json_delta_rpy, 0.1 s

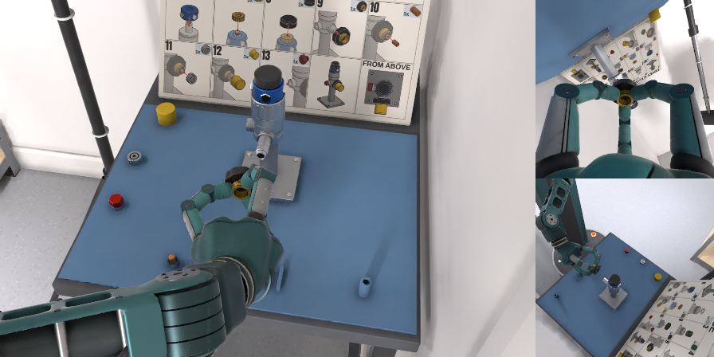R 452 -217 96, 97 22 -11, -2 51 86, 17, tips 0 -17 136, 15 9 136, -15 8 136. Base. Camera 14 -358 613, 65 16 -74, 23 -97 -1

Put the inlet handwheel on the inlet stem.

{"arm": {"position": {"x": 6.2, "y": -3.4, "z": 1.1}, "rotation": {"roll": 2.9, "pitch": -1.3, "yaw": -2.7}, "grip": 0.02}}
